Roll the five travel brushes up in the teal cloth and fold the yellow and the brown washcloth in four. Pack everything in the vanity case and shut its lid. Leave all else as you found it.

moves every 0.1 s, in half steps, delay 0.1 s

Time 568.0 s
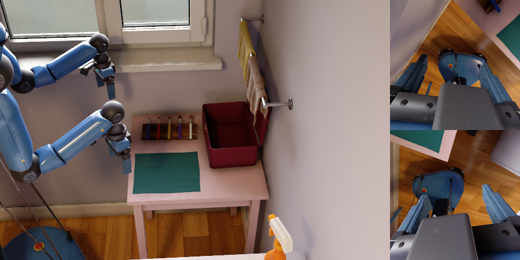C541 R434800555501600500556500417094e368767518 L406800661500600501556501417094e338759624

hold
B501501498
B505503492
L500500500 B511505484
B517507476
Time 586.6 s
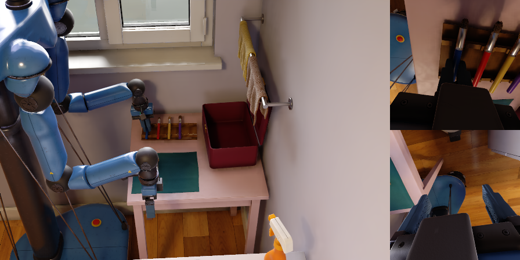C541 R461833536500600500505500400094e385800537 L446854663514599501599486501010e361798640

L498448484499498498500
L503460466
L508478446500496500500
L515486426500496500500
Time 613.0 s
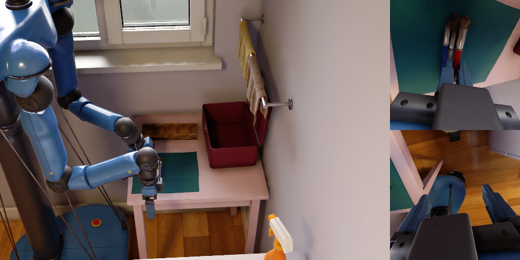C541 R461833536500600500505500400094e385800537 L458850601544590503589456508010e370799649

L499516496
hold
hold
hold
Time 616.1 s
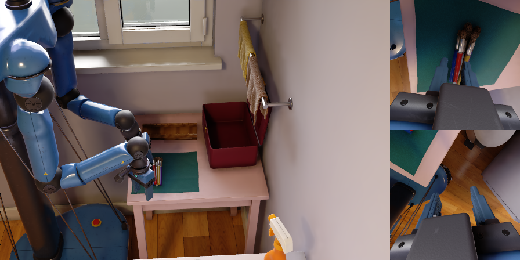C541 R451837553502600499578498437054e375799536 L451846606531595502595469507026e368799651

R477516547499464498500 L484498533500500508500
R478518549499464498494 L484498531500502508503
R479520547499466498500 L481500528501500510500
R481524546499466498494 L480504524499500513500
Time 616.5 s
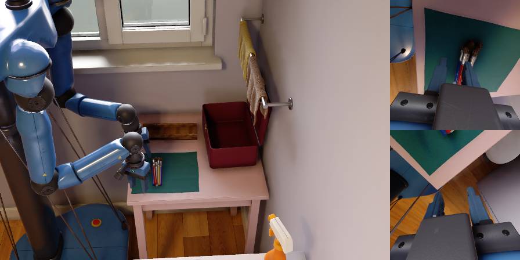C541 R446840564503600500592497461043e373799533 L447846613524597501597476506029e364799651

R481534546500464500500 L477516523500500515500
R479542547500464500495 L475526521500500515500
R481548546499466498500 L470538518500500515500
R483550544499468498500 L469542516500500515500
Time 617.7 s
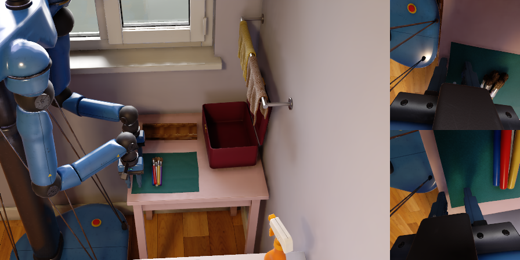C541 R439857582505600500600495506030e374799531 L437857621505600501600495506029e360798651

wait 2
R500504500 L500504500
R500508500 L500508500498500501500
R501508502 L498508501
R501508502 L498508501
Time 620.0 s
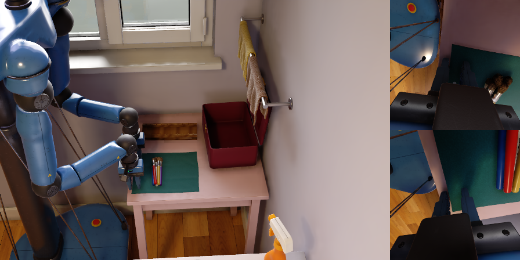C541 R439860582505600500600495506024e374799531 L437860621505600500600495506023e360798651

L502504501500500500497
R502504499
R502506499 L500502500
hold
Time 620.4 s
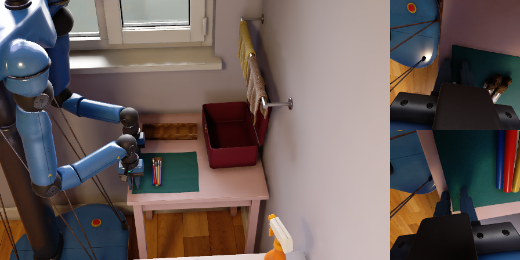C541 R439860582505600500600495505020e374799531 L437860621505600500600495506018e360798651

R502506499499500498496 L500504500500500500497
R502504499 L501504502500500500509
hold
hold
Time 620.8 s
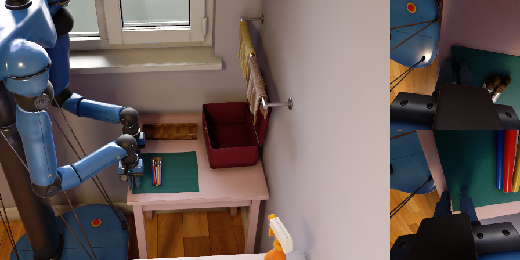C541 R439860582505600500600495506019e374799531 L437860621505600500600495506015e360798651

L500502500
L500504500
R504506499500500500496 L500504500500500500497
hold
R500504500
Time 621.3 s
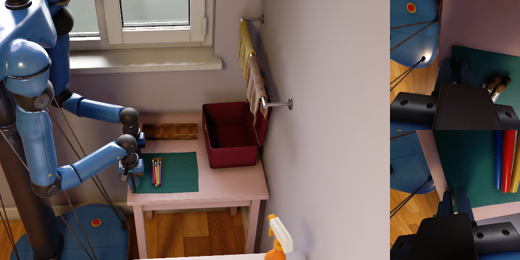C541 R439860582505600500600495506013e374799531 L437860621505600500600495506017e360798651

hold
R500506500
L500502500
hold
L500504500
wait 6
R500504500
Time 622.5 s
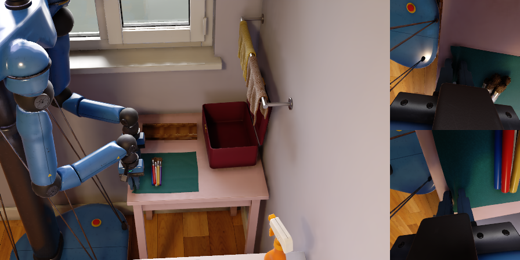C541 R439860582505600500600495505013e374799531 L437860621505600500600495506014e360798651

hold
R500506500
hold
hold
hold
hold
hold
hold
hold
hold
hold
R500504500
hold
R500506500
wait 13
R500504500
hold
R500506500
hold
hold
hold
hold
hold
R500506500500498500497 L500502500500500500497
L500504500500500500497
hold
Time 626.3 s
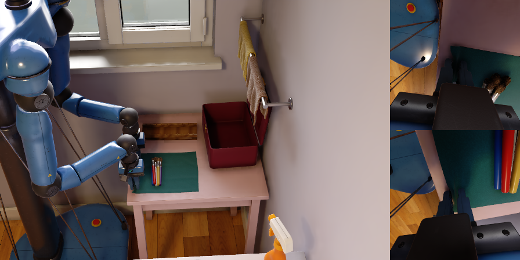C541 R439860582506600500600494506013e374799531 L437860621505600500600495506014e360798651

hold
L501504502498500501497
hold
R499506498501500502497 L498504501
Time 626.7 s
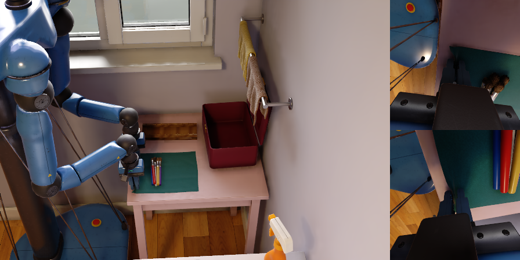C541 R439860582506600500600494506010e374799531 L437860621506600500600494506007e360798651

hold
R498506499500500500503
L498504501501500502497
R499506498498500501497
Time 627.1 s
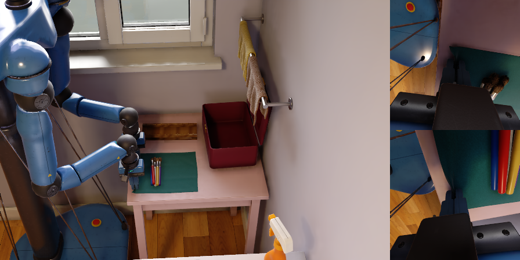C541 R440860582506600501600494506005e374799531 L437860621506600500600494506007e360798651

L498504501500500500503
L498502501500500500495
R499506498501500502500
L501504502
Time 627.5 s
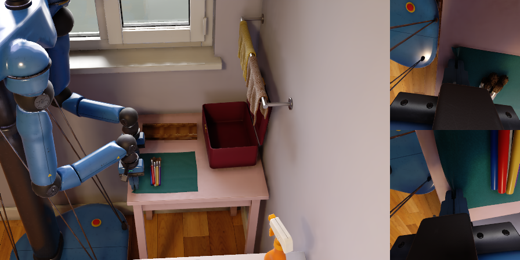C541 R440860582506600500600494506003e374799531 L437860621506600500600494506003e360798651

hold
hold
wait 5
R499502498 L500498500
R500496500 L500492500
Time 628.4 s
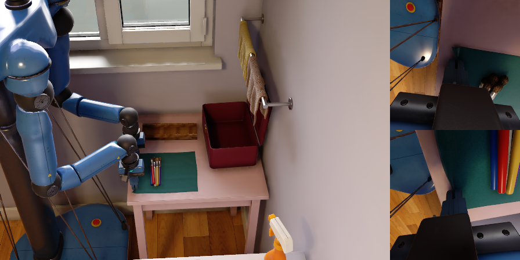C541 R439860582505600501600494506003e374799531 L437860621506600500600494506003e360798651

R502484499 L504482499501500502500
R504474501498500501500 L506472500
R507468502 L508468500
R511468501499500502500 L511470501501500502500
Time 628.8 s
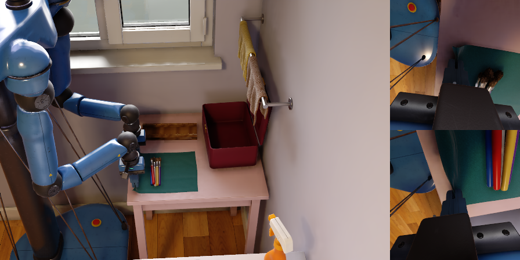C541 R440856582505600500600495506003e375799532 L438855621505600500600495506003e361798651

R516470500499500504500 L517472502501500504500
R519474501500500506500 L521474501500500506500
R523478502500500506500 L523476502500500506500
R527480501500500506500 L525478502500500506500
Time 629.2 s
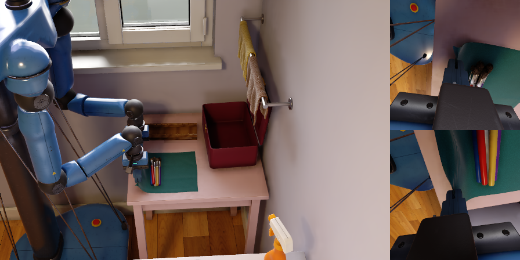C541 R444849582502600500600498506003e378800535 L442849621502600500600498506003e365799649

R527484501500500508500 L527484501500500508500
R528488503498500509500 L530488502500500508500
R532492502498500509500 L532492502500500508500
R532494502500500508500 L532494502500500508500
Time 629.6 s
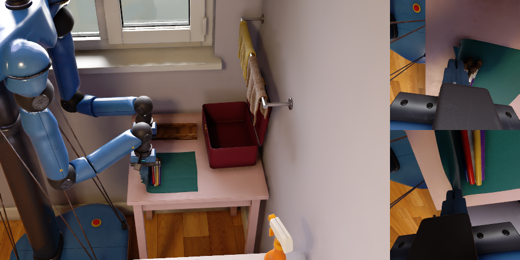C541 R450846583496600499600504506003e385800540 L448846622496600500600504506003e374800646

R532498502500500508500 L532496502500500508500
R532502502498500509500 L532502502498500509500
R530508502498500509500 L530508502498500509500
R527514501500500508500 L526514503500500508500
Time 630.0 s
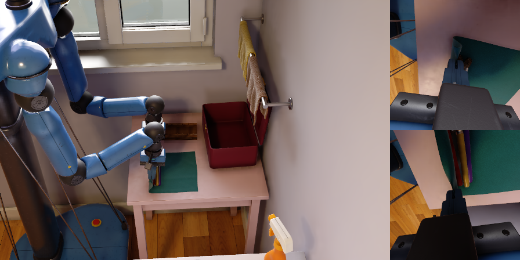C541 R457846583489599499599511506003e394799544 L455846622489599499599511506003e384799643

R521520501500500508500 L521518501500500508500
R515522500500500506500 L515520500500500506500
R509518502 L509516502499500504500
R502514501501500502500 L502510501
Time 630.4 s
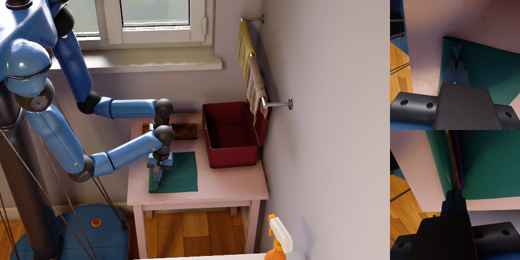C541 R462850583483599499598517506003e400797547 L459850622483599499598517506003e391798641

L500504500
hold
hold
R502500499498500501510 L504500499500500500510
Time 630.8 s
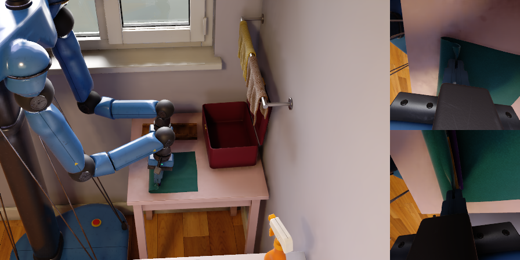C541 R462852584483599499598517506003e401797547 L459851623483598499598517506003e392798641

R504500499498500501513 L506498500500502500513
R506498500 L506498500
R506498500 L504498501
hold
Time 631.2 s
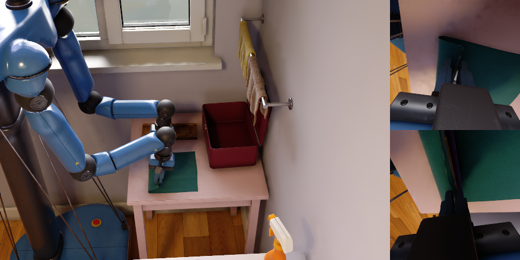C541 R463852583483598498598517506014e402797548 L460851622483598499598517505016e393798641

L500500500
hold
hold
hold
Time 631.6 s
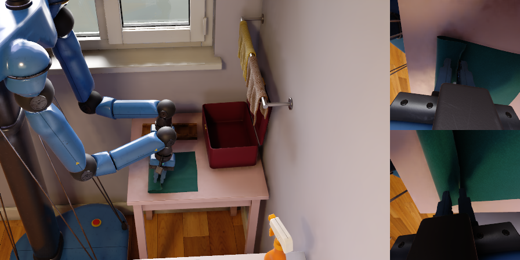C541 R463852583483598498598518506016e402797548 L461851623483598499598517505016e393798641

hold
hold
R504500501502502499500 L504500501
R513500501502502499505 L513500501500498500505
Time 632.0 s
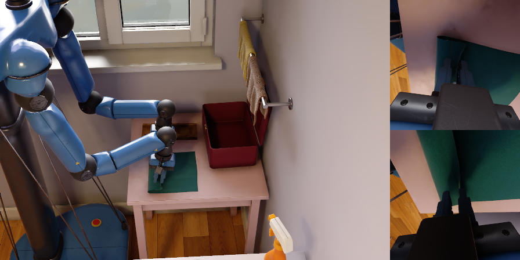C541 R463852583483598498598517506016e402797548 L461851623483598499598517505016e393798641

R523500502 L523500502502498499500
R534500503501500498508 L534502503501500498508
R540500504501500496500 L538502502501500496500
R540500502500500494500 L540502502500500494510
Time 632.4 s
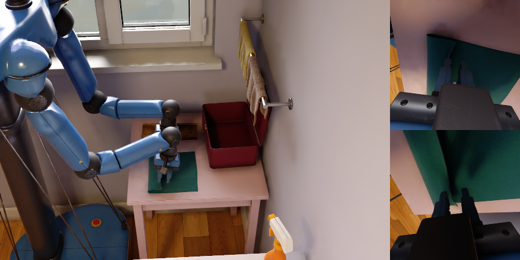C541 R469852584484599500599516505024e406796549 L467851623484599499598516506019e397797640

R540498502500500492500 L542502503500500492500
R540498502502500491503 L540500504500500492500
R542496503502500491500 L540498504502500491500
R542498501499500490500 L542498501501500489500
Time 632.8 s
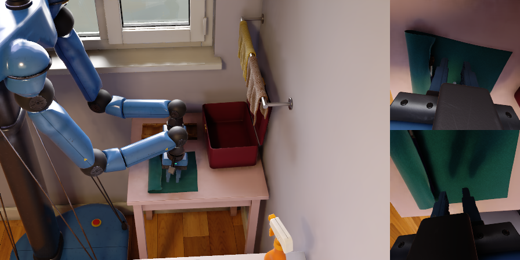C541 R478852584489599500599511505027e411794551 L476851624489599500599511506026e403795640

R542498501499500490500 L542500501499500490500
R540498502502500491500 L540500502500500492503
R540502502502500491500 L538504502500500494500
R535510501 L535510501500500494500
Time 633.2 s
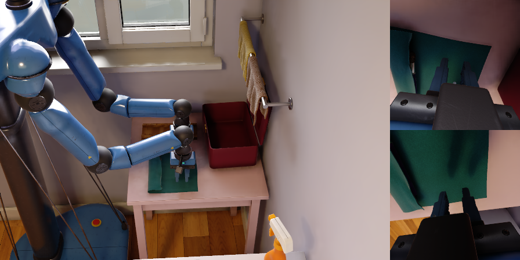C541 R487851585496600501600504505027e416792552 L485852624496600500600504506026e408794639

R533516499499500496500 L533516501500500494500
R531520500499500496500 L532520502
R523518500 L523518500
R512512499501500498500 L513512501499498498500
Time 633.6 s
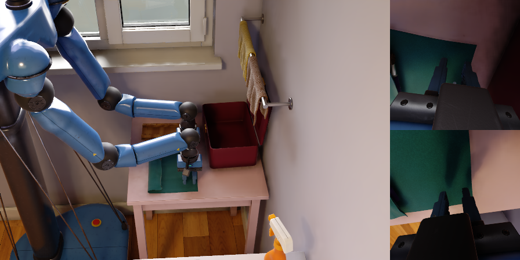C541 R494855585499600500600501505027e421789554 L492855624498600500600502506029e414791638

R504504501
R500500500 L500500500501500498500
hold
hold
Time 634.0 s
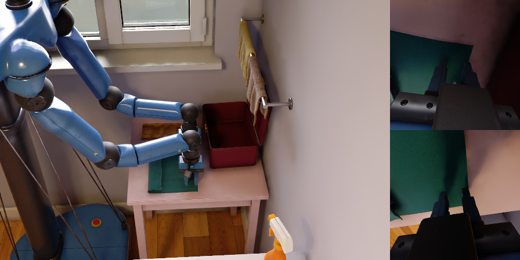C541 R495856585500600501600500505027e422789554 L493856624500600501600500507029e415791638

R500504500 L500504500
R500508500 L502506499498500501500
R502508501498498499500 L502506499
R502506501 L500506500
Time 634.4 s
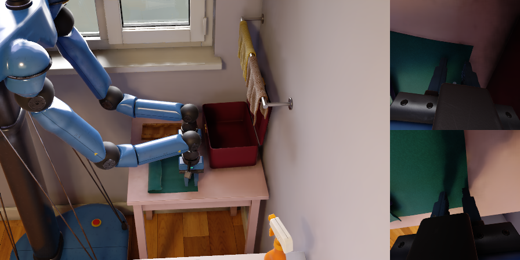C541 R496858585500600501600500506027e422789554 L493857624500600500600500507029e415791638

R500506500 L500508500
R500506500 L502508499
R500504500
hold
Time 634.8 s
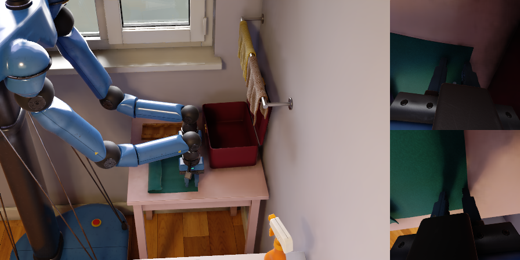C541 R496859585500600500600500506027e423788554 L494859624500600500600500507029e416790638

hold
hold
R500502500 L500500500
R500504500 L500502500
R500504500 L500502500
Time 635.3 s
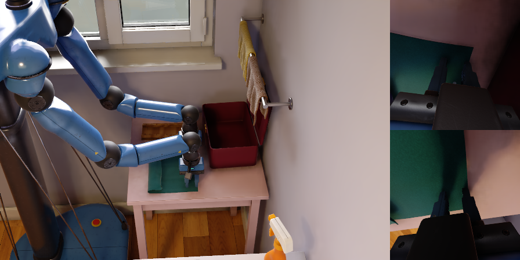C541 R496859585500600500600500506027e423788554 L494859624500600500600500507029e416790638

R500506500500500500494 L500502500500502500492
hold
hold
hold
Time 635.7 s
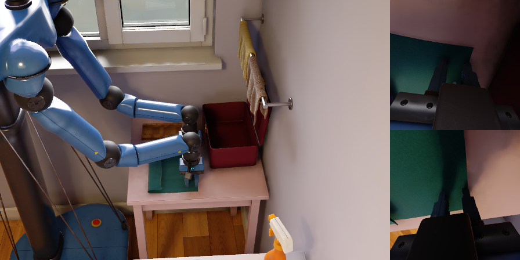C541 R496860585501600500600499506026e423788555 L494860624500600500600500506029e416790638

hold
R498504499 L500502500
R498504499501500502493 L498504501500500500493
hold
